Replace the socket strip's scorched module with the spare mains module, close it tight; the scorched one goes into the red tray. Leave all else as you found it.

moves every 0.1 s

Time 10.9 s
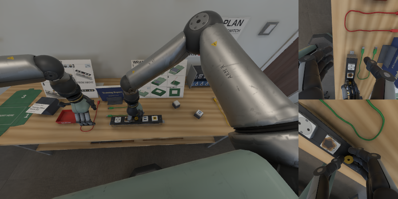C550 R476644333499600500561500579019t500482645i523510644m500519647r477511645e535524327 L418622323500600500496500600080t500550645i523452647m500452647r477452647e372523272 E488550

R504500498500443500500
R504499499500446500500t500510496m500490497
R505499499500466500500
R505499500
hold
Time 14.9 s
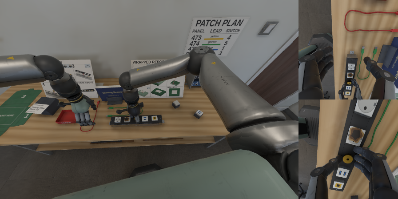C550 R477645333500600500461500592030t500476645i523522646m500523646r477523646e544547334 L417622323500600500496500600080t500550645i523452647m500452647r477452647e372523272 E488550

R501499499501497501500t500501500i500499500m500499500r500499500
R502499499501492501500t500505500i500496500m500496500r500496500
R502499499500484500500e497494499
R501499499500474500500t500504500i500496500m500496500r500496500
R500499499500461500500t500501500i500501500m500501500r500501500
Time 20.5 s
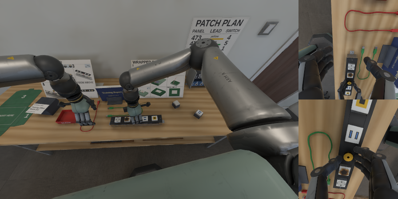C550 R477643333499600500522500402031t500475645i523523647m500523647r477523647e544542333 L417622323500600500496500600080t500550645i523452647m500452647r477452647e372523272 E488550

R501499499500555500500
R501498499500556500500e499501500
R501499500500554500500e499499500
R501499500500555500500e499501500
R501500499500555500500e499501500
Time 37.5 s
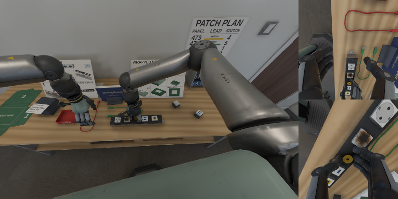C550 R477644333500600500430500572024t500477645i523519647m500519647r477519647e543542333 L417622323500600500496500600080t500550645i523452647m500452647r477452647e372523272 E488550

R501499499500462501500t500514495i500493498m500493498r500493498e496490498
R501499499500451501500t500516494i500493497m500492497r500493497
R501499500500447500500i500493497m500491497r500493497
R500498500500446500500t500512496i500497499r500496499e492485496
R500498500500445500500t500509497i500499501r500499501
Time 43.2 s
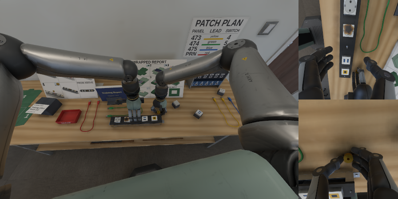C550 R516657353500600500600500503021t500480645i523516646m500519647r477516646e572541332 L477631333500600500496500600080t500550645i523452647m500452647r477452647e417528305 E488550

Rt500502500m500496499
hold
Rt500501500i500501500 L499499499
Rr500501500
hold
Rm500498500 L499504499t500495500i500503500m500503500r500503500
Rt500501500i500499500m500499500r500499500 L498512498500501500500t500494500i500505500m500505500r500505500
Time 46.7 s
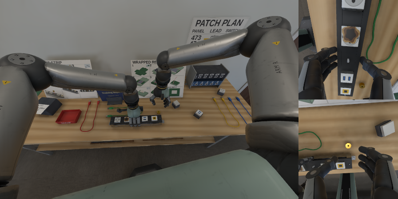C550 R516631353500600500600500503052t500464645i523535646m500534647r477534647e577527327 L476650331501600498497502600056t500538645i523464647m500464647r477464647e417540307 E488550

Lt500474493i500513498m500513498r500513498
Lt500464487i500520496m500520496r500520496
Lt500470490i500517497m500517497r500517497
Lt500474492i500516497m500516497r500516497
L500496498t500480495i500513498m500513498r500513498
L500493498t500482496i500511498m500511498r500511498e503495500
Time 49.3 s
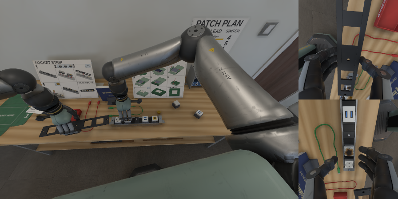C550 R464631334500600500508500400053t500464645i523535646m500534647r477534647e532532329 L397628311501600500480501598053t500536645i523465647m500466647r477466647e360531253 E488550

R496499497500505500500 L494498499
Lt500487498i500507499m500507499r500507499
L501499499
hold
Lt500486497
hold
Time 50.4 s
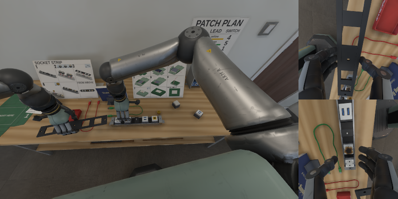C550 R463631333500600500504500400053t500464645i523535646m500534647r477534647e531532329 L395627311500600500480500598053t500536645i523465647m500466647r477466647e359531252 E488550

R501507498t500502500i500498500m500498500r500498500
R501516498t500503499i500499500m500498499
R502524498500501501500t500513497i500494499m500493498r500493498
R502527498t500502500i500497500m500499500r500498500
R501524498t500508499i500495500m500496500r500495500
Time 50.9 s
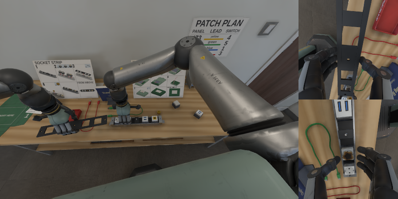C550 R463642332500600500503500400043t500470644i523531646m500530646r477530646e530538330 L395627311500600500480500598053t500536645i523465647m500466647r477466647e359531252 E488550

R501517499t500496502i500500501m500502501r500502501
R501510499t500497501
R501506499i500502500
R501502499
hold
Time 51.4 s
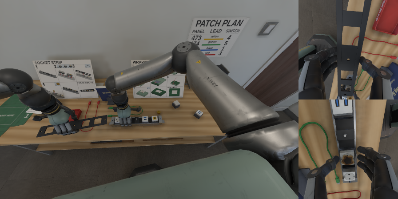C550 R463646332500600500503500400046t500468645i523531647m500531647r477531647e529542330 L395627311500600500480500598053t500536645i523465647m500466647r477466647e360531252 E488550

Rt500499500
hold
Rt500502500i500498500m500498500r500498500
R502499500t500505500i500495500m500495500r500495500
R502499501500499500500m500495500r500495500
Rt500505500i500495500m500495500r500494500
R501499500t500505500i500495500m500495500r500494500
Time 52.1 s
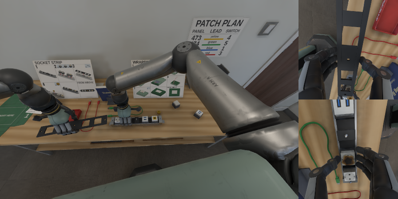C550 R463646333500600500504500400036t500472645i523526646m500526647r477525647e529542330 L395627311500600500480500598053t500536645i523465647m500466647r477466647e360531252 E488550

Rt500505500i500495500m500495500
Rt500504499i500498499m500498499r500498499
Rt500516494i500493498m500492497r500492497
Rt500526489i500488496m500486495r500486495
Rt500526489m500486496
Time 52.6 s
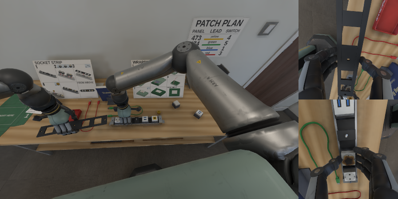C550 R463646333500600500504500400029t500477644i523521645m500524646r477523646e529542330 L395627311500600500480500598053t500536645i523465647m500466647r477466647e360531252 E488550

R501497499i500489497m500485496r500485496
R501494499t500523491i500491498
R501490499t500522491i500495499r500486496
R501487499t500520492i500497499m500485496
R501480499t500518493i500498499m500486496r500487496
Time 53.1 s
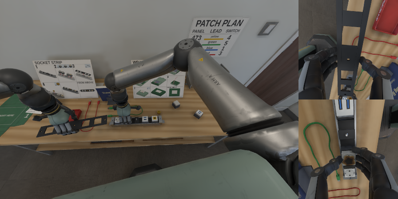C550 R463643333500600500504500400029t500477644i523518645m500524647r477523647e530540330 L395627311500600500480500598053t500536645i523465647m500466647r477466647e360531252 E488550

R501474499t500516494i500499499m500487496r500488496
R502468500t500515495i500499500r500489497
R502467499m500488497e502478496
R501474499t500510498i500502501m500490498r500492498e500479495
R501483499e498484495
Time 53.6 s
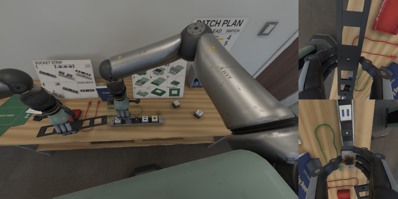C550 R463627333500600500504500400030t500477644i523519645m500525647r477523647e532530329 L395627311500600500480500598053t500536645i523465647m500466647r477466647e359531252 E488550

R501492500t500509497m500491497e498492497
Rt500509497r500493498e498499499
Rt500507498i500503501m500492498
R502499499r500494499
Rm500493498
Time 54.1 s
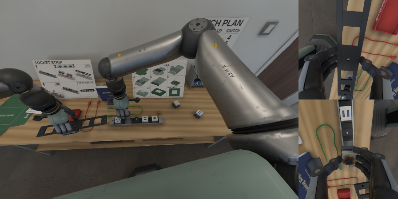C550 R463626333500600500504500400030t500477645i523519646m500525647r477523647e532528328 L395627311500600500480500598053t500536645i523465647m500466647r477466647e360531252 E488550

Rt500506498 B502505502
Rr500494498 B505514504
B509525507
B513534510
B516542513
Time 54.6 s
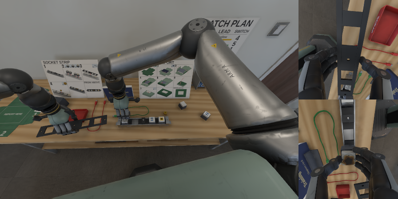C550 R462626333500600500504500400031t500476645i523519646m500525647r477523647e534528328 L395627311500600500480500598053t500536645i523465647m500466647r477466647e361531253 E488550

B518550516
Rt500508497i500502500 L500499499 B520555517
B522559518
Rm500492498 B522561519
Rt500509497i500501500m500491498r500493498 B522562519
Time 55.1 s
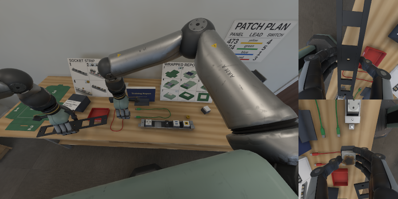C550 R463626333500600500504500400030t500477644i523519645m500525647r477523647e536528327 L395627311500600500480500598053t500536645i523465647m500466647r477466647e363531253 E488550

Rt500510497m500490498r500492498 B522562519
Rt500511497i500500501 B521559518
B519553517
R503498499501500500500m500490497 B517548515
R504498499t500510497i500501500 B515541513
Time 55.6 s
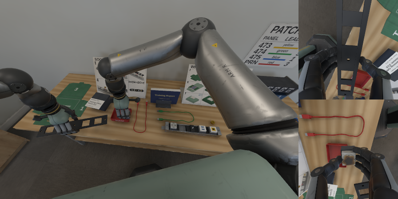C550 R463626333500600500504500400030t500477644i523519646m500524647r477523647e535527327 L396627311500600500480500598053t500536645i523465647m500466647r477466647e363531252 E488550

Rt500509498m500491498r500493498 B512531509
Rt500508498i500502500m500492498 B509522507
Rt500507498r500494498 B505513504
Ri500503500
Rm500493498
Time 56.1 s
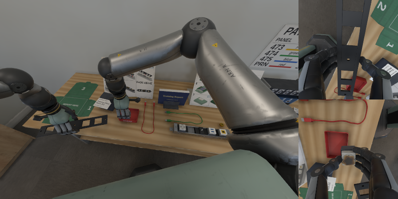C550 R464626333500600500504500400030t500476645i523519646m500524647r477523646e533527328 L396627311500600500480500598053t500536645i523465647m500466647r477466647e361531252 E488550

Rt500507498
Ri500502501m500492498
Rt500508498
Ri500501500
hold
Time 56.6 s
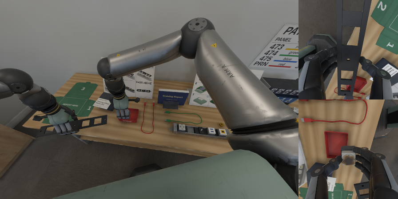C550 R463626333500600500504500400030t500476645i523520646m500525647r477523646e532527328 L395627311500600500480500598053t500536645i523465647m500466647r477466647e360531252 E488550

hold
R501500504500498500500
R500503511500496500500
R499506521500494500500
R498507527500492500500
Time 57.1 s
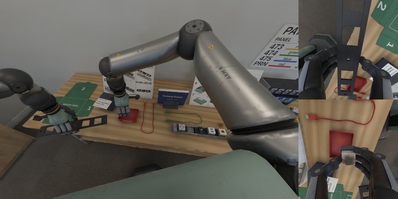C550 R462628340501600500511500401030t500476645i523520645m500525647r477523646e530528328 L395627311500600500480500598053t500536645i523465647m500466647r477466647e360531252 E488550

R498507527500492501500 L501499499
R498505522500493501500
R500503515500495500500i500502501
R500501508501497500500
R501501504
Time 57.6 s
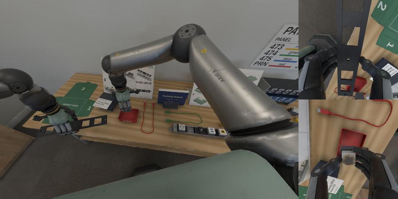C550 R461630349500600500520500402030t500476645i523520646m500525647r477523646e527530327 L395627311500600500480500598053t500536645i523465647m500466647r477466647e360531252 E488550

hold
R501499499
Rt500507498r500494499
hold
hold
R502508496
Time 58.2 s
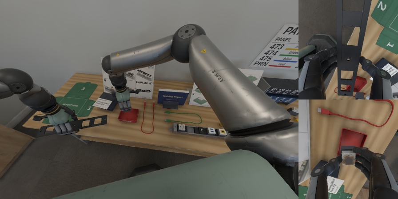C550 R461630349500600500520500402030t500476645i523520646m500525647r477523647e527531327 L395627311500600500480500598053t500536645i523465647m500466647r477466647e360531252 E488550

R502518493499499501500
R502527493
R502532495t500506498
R501529497r500495499
R501521498i500502501
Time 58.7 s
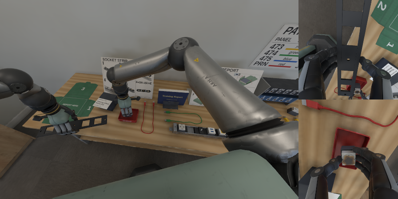C550 R461643347500600499521499402031t500476645i523520646m500525647r477523647e526540329 L395627311500600500480500598053t500536645i523465647m500466647r477466647e360531252 E488550

R501512499
R501506499
hold
Rt500507498i500502500
Rt500509497i500501500r500494498
Rt500510497i500500499m500491498r500493498
Rt500508498m500493498r500495499
Rt500503499i500500501m500498499r500498499
Rt500499500m500501500r500501500
Ri500501500
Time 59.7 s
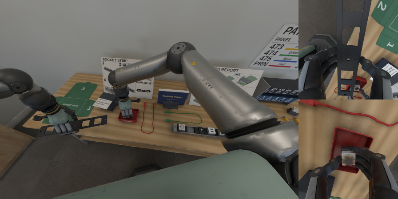C550 R461648347500600500521500402032t500475645i523520646m500525646r477524647e525542329 L395627311500600500480500598053t500536645i523465647m500466647r477466647e360531252 E488550

Rt500499500i500502500m500501500r500501500
Rt500499500i500503500m500501500r500501500
Rt500497500i500505500m500503500r500503500
Rt500492500i500511501m500506500r500507500
Rt500490500i500517501m500509500r500510500
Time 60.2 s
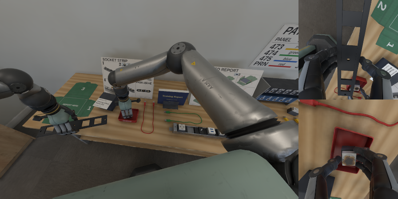C550 R461648347500600500521500402039t500472645i523524645m500529647r477527647e525542329 L395627311500600500480500598053t500536645i523465647m500466647r477466647e360531252 E488550

Rt500488500i500521500m500511500r500511500
Rt500489500i500520500m500511500r500511500
Ri500507500m500506500r500507500
Ri500499500
hold
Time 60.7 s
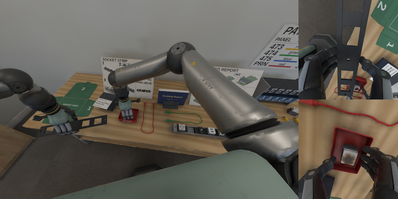C550 R461648347500600500521500402064t500459645i523544646m500540647r477540647e525542329 L395627311500600500480500598053t500536645i523465647m500466647r477466647e360531252 E488550

hold
hold
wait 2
R501497499
R501490499
R502481499500499500500
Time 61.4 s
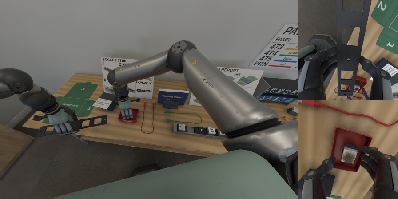C550 R461646347500600500521500402065t500458645i523541646m500540647r477540647e526541329 L395627311500600500480500598053t500536645i523465647m500466647r477466647e360531252 E488550

R502470499e501479497
R501462499501499499500
R501468499
R501479499
R502490500
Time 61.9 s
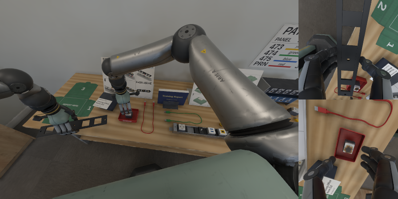C550 R461631347500600501523500403065t500458645i523541646m500540647r477540647e527531328 L395627311500600500480500598053t500536645i523465647m500466647r477466647e360531252 E488550

hold
hold
hold
hold
B499496499
B497489498
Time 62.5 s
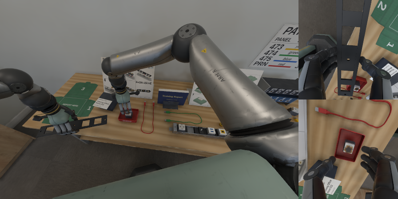C550 R462631347501600500523500403065t500458645i523541646m500540647r477540647e528530327 L395627311500600500480500598053t500536645i523465647m500466647r477466647e360531252 E488550

B495481497
B493473495
B492466493
B490459492
B488454491
